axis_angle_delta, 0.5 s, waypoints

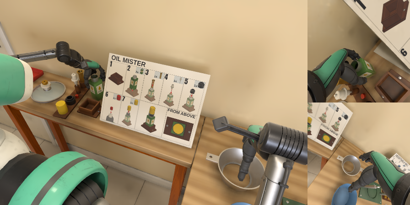R 353 -510 246, 0 0 -100, 100 0 0, 96, tips 15 -12 123, 21 106 124, 4 106 125, -13 107 122, -28 104 102. L 585 164 97, 0 0 -100, -97 25 1, 65, tips 15 -6 125, 23 -88 126, 6 -83 125, -10 -40 66, -21 -39 60. Base. Camera -27 -414 705, 67 30 -68, 43 -90 3

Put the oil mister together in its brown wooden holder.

right position: 0.0 0.0 0.0
left position: 0.0 0.0 -0.2; rotation: -0.06 -0.02 -1.00 0.5; gripper: 5.2; thumb: 0.0 -0.6 0.0; index: 0.0 0.7 0.0; middle: 0.0 0.9 0.0; ring: 0.0 0.0 0.0; little: 0.0 -0.1 0.0
base: 0.0 0.0 0.0
